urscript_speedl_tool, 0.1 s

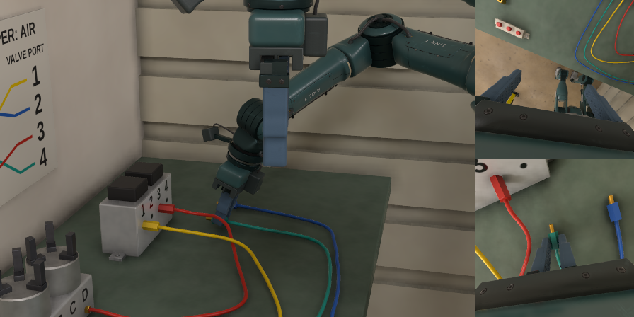R -32 567 1324, -32 94 12, 39 1 92, 15. L 36 215 703, 0 100 0, 7 0 100, 110. Base. Camera 596, 0 32 95, 100 1 0

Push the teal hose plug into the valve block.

speedl(in_tool([0.142, -0.005, -0.051, 0.04, 0.04, -0.28]), a=5) # right
rq_move(254) # right
speedl(in_tool([0.000, 0.000, 0.000, 0.00, 0.00, 0.00]), a=5) # left
rq_move(0) # left
set_base([0.000, 0.000, 0.00])
